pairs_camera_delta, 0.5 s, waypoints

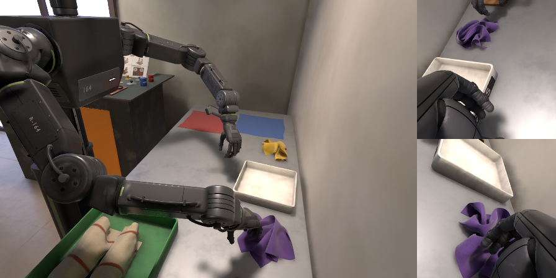R 84 258 628, -1 87 49, 77 -30 56, 44, tips 13 11 104, 18 68 105, 3 68 105, -11 69 103, -23 69 92. L 60 49 902, -28 81 52, -48 -58 66, 32, tips 13 -17 104, 18 -61 105, 3 -62 105, -10 -62 102, -23 -64 92. Base. Camera 1383, 3 -88 -48

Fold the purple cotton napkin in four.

R: position x=+19 y=+35 z=+34 rotation rx=+0.2 ry=-4.8 rz=-3.0 grip=+1 thumb thumb_x=+0 thumb_y=+0 thumb_z=+0 index index_x=+0 index_y=+0 index_z=+0 middle middle_x=+0 middle_y=+0 middle_z=+0 ring ring_x=+0 ring_y=+1 ring_z=+0 little little_x=+0 little_y=+1 little_z=+0 | L: position x=+0 y=+0 z=+0 grip=+1 thumb thumb_x=+0 thumb_y=+1 thumb_z=+0 index index_x=+0 index_y=-1 index_z=+0 middle middle_x=+0 middle_y=+0 middle_z=+0 ring ring_x=+0 ring_y=+0 ring_z=+0 little little_x=-1 little_y=+0 little_z=+0 | base forward=+0 left=+0 turn_left=+0.0
